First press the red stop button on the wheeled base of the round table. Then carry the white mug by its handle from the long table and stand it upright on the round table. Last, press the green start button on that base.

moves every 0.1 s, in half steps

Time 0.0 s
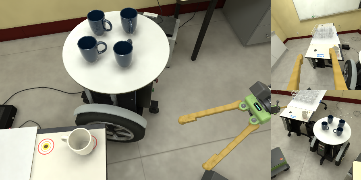C560 R531621285418548469464499593096e658544189

R501498498500500500460
R493518501508504501460
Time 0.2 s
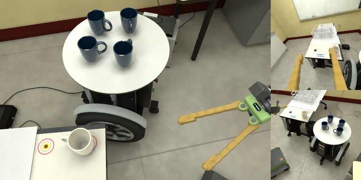C560 R531621285418549470465498594093e658544189

R478548505522510501460
R467568505529514500460
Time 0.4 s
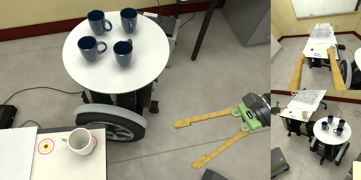C560 R528628285417551478469489594078e660544190

R464576508533518500460
R466578513534520498460
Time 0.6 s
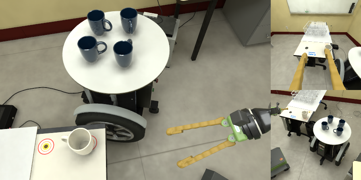C560 R523637287416553490475477594060e662544192

R469576515534520493460
R470578517531520490460
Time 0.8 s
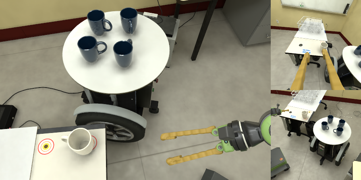C560 R519646288417555503481467592042e663543196

R473578521531520490460
R480578530532520488462
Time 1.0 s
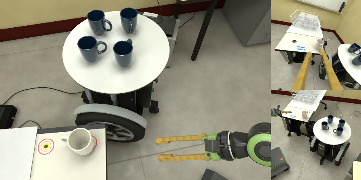C560 R516655291419557515486457589024e660541203

R485580537531516485500
R492580547530506483500
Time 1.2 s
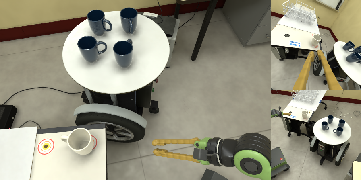C560 R515664296423559526488447584006e654539211

R499576555528494482500
R509568557526486481500
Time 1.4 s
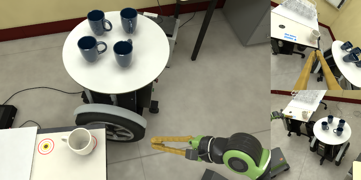C560 R515672302426560529481439577000e643538219

R517560560525482483500
R522552563525478483500
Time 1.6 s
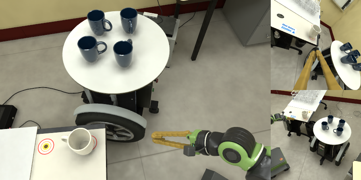C560 R517679309427562530472433569000e633538227

R527546565525478483500
R531542567525478483500
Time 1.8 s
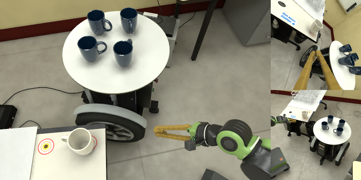C560 R520684316428563529462429559000e627539235

R530540569523478484500
R532538570523476484500
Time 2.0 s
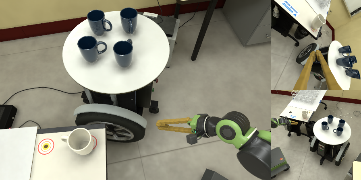C560 R523689324429564528453427549000e622540242

R535536569525476483500
R537534569526478486500
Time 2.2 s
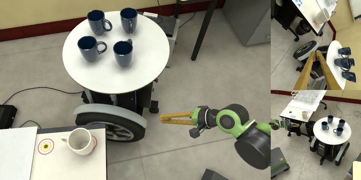C560 R527693332430566528445425537000e619542250

R536534571524478485500
R536534571524476485500
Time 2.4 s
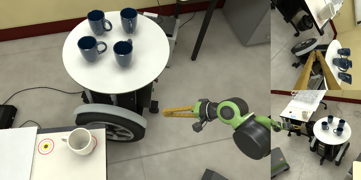C560 R531698340431567528438426525000e617544257

R537534569524476485500
R536532571524476487500
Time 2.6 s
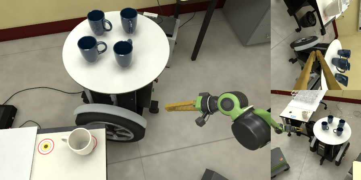C560 R535702348432568528433427511000e615547265

R535532573525476487500
R536534571525476487500
